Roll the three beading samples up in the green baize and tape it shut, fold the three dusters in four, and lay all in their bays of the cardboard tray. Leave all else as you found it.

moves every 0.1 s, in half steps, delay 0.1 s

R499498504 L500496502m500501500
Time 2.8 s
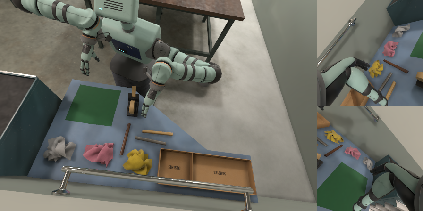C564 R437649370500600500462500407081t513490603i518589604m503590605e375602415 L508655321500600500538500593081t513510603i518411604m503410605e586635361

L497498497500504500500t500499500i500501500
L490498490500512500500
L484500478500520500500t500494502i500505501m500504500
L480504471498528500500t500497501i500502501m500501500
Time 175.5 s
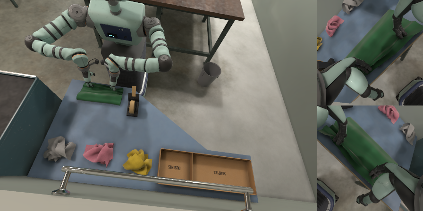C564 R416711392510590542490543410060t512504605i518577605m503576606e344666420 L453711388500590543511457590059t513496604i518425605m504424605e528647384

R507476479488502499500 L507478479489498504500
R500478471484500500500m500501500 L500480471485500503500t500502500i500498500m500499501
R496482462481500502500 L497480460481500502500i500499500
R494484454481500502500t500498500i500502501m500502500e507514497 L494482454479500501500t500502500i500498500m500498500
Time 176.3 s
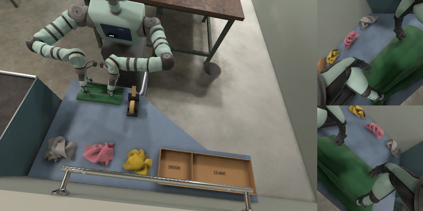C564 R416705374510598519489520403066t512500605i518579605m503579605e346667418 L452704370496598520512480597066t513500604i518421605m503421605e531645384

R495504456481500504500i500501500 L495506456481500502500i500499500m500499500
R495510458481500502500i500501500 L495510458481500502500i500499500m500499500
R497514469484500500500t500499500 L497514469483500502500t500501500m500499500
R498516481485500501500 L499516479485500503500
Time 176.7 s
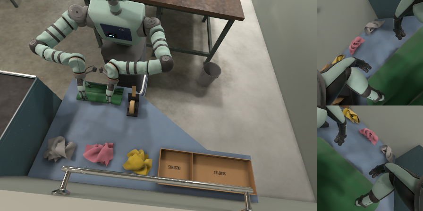C564 R414707363507600505488506401069t513498605i518580605m503580606e347671418 L451707359494600507512494599069t513502604i518420605m503420605e530648384

R500520492489500502500 L500518492489500502500
R500522498 L500520500
R500516500 L500518502
R500510502 L500512502
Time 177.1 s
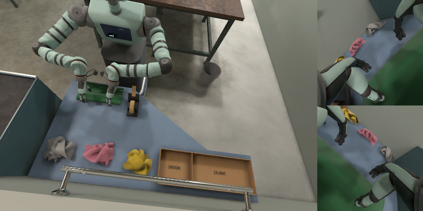C564 R414711361507600499489500401070t513498605i518580605m503580606e348676419 L451711357493600501512500599070t512502604i518420605m503420605e530652384

R502504502 L502504502
hold
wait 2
R502498502 L500498502
R502502502 L500500502
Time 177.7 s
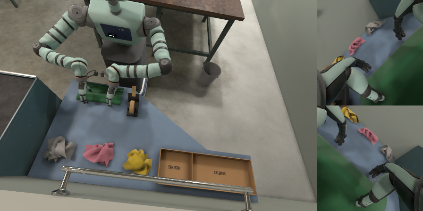C564 R414713361507600499488500401070t513498605i518580605m503580606e348677420 L451713357493600501512500599070t512502604i518420605m503420605e530654384

R500504502 L502504502
R500504502 L502506502
R502506502 L501506504
R502508502 L501506504
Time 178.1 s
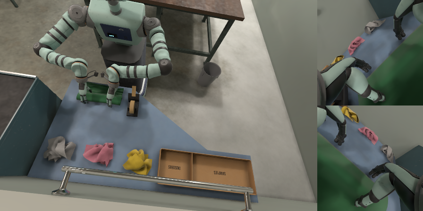C564 R414714361507600499488500401070t513498605i518580605m503580606e348677420 L451714357493600501512500599070t512502604i518420605m503420605e530655384

R502506502 L501506504
R502504502 L502504502t500499500
L502502502
Rm501500500
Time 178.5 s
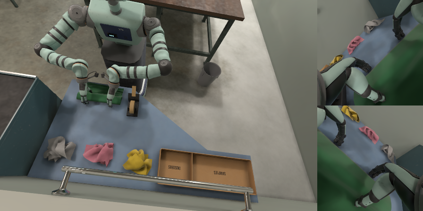C564 R414716361507600499488500401070t513498605i518580605m503581605e348679420 L451716357493600501512500599070t513503604i518420605m504420605e530656384

L500500500
Rt500501500
hold
Lt500498501
Rt500501500i500499500 Lm500501500
Rt500506501i500496501m500498500 Lt500493501i500503500m500502500
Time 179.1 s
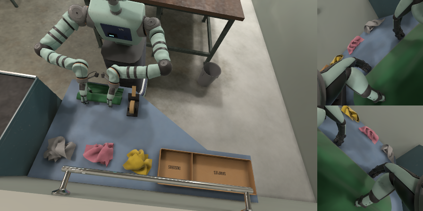C564 R414716361507600499488500401070t513498604i518580605m503581605e348679420 L451716357494600501512500599070t513502605i518420605m503420605e530656384

Rt500512501i500492501m500496500 Lt500487501i500507501m500504501
Rt500518500i500489500m500493500 Lt501481500i499510501m500506500
Rt500515500i500491500 Li500509500m500507500
Rt500510499m500494500 Lt501488499i500507500m500507500
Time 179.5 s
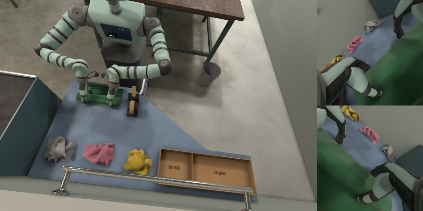C564 R414716361507600499488500401054t513508605i518572606m503577605e348679420 L451716357493600501512500599053t513491605i517427606m504423605e530656384

Rt501510499i500493500m500494500 Lt500489498i500508499m500506500
Ri500493499m500494500 Lt500489498i500509499m500507500
Rt500508499i500492499m500493500 Li500508499m500509500
Rt500505499m500492500 L501500504t500497499i500505499m500509499
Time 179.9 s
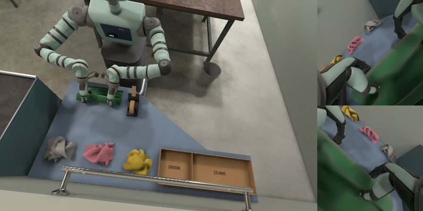C564 R414716361507600499488500401039t513517604i518565605m503571605e348679420 L451716357494600501512500599035t513480604i518435605m504429605e530656384

Rt500502500m500493500 Lt500499500m500507500
Rm500495500 Lt500501500i500502500m500505500
Rt500499500i500499500m500496500
R501500504t500498500i500501500m500498500 Lt500503500i500499500m500501500
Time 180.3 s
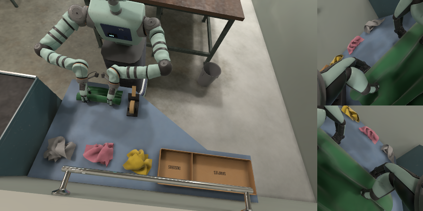C564 R414716361507600499488500401031t513519604i518561605m503565605e348679420 L451716357494600501512500599030t513480604i518438605m504437604e530656384

Rt499495500i500503500m500501500 Lt499505501i500497500m500498501
Rt499494500i500505500m500502500 Lt499507501i500496500m500496501
Rt500494500 Lt500506501
Rt500495501m500502501 Lt500506500
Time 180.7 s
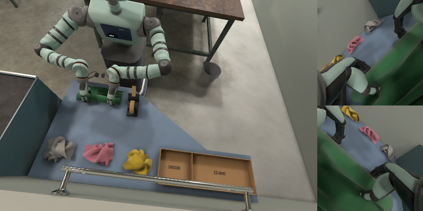C564 R414716361507600499488500401037t513515604i518565605m503565604e348679420 L451716358493600501512500599036t513485604i518435605m504436605e530656384

Rt500496501m500502501 Lm500496501
Rm500503501 Lt500504500
R500500502t500502500i500497500m500499501 Lt500497500i500502500m500501500
Rt500505499i500498500m500499500 Lt500494500
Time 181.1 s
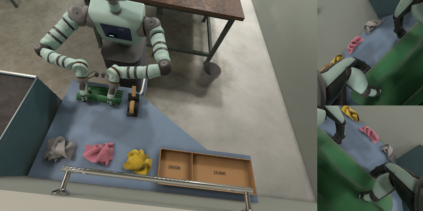C564 R414716361507600499488500401042t513512605i518566605m503565605e348679420 L451716358493600501512500599042t513489604i518434605m504435605e530656384

Rt501511499i500494500m500497500 L500498502t501488499i500506500m500503500
Rt501517497i500491499m500494499 Lt501483497i500509499m500505499
Rt501516497i500490498m500493499 Lt501484496i500510498m500506499
Rt501513497i500491498m500493499 Lt501488497i500509498m500506499
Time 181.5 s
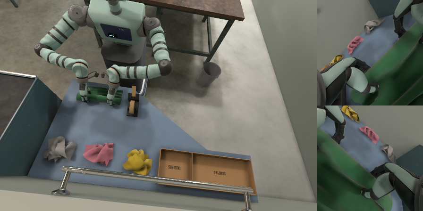C564 R414716361507600499488500401025t513523603i518560605m504562604e348679420 L451716358493600501512500599025t513477603i518440605m504439604e530656384

Rt501511497i500491498m500494499 Lt501489497i500509498
Ri499491498 Lm500505499
Rt501512497 L502498502i499510498m500505499
Ri499491498m500494499 Lt501488497m500506499
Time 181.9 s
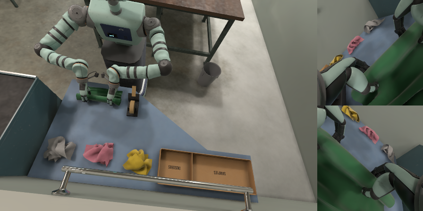C564 R414716361507600499488500401023t513524603i518559605m503560604e348679420 L451716358493600501512500599024t514477603i518440605m504440604e530656384

hold
Ri500490498
hold
Rt501514496
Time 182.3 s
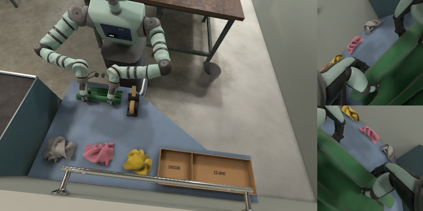C564 R414716361507600499489500401024t513523604i517559605m503560605e348679420 L451716358493600501512500599024t514478604i517441605m503441605e530656384

Rm500494499
hold
Ri500493499m500496500 Lt500489497i500508498m500504499
Rt501506499m500497500 Lt500492498m500503500
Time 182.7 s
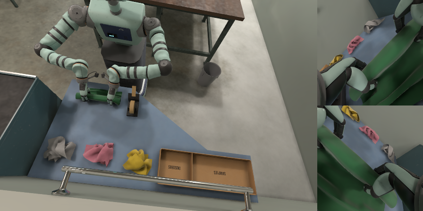C564 R414716361507600499488500401008t513532601i517552604m503554603e348679420 L451716358493600501512500599012t514471602i517446604m504445604e530656384

Rm500497500 Li500506499
Rt500503499 Lt500492498i500507499m500503500
Rt500501500i500497499 Lt500495499i500506499
Rt500499501i500499500m500500501 Lt500497499i500504499m500501500
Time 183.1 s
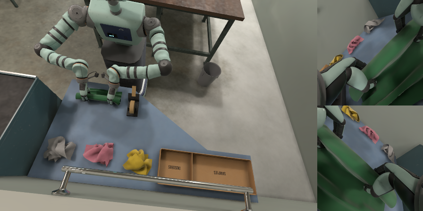C564 R414716361507600499488500401007t514532602i518551604m503551604e348679420 L451716358493600501512500599008t514468602i517448604m504448604e530656384

Rt500498501m500501501 Lt500499501i500503500m500500501
R502496502502500500500t499497501i500501501 L500496502502500500500t499502501i500501500
R502496502509500498500 L500494500510500500500m500499501
R500494500517502498500t500498501m500501501 L498494498519500498500t500501500i500501500m500500501
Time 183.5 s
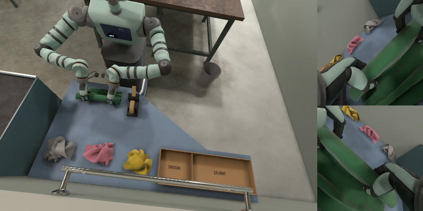C564 R414716362507600501488502401010t513529603i518553605m503552604e348678420 L451716358493600503512498599010t513471603i517447605m504448605e530656384

R498494498525502497500t500498501 L499494496525500497500t500501500
R499492496531500497500 L499492494530500496500
R499492496533500497500 L501492494531500497500t500501501i501500500
R501492496534500495500 L501492494533500497500
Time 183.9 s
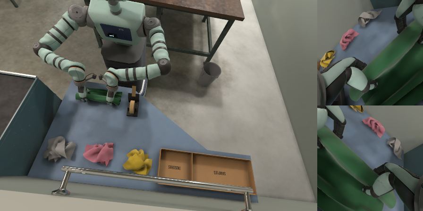C564 R414715361509597522488523403013t513527604i518553605m503552605e350675417 L450715357496597523512477597012t513473604i517447605m504448605e528654383

R501492496532500495500 L499492496534500495500
R499492494531500497500 L499492496532500495500i500501500
R499492494531500497500 L499492496531500497500
R501492496531500497500 L501494494531500497500
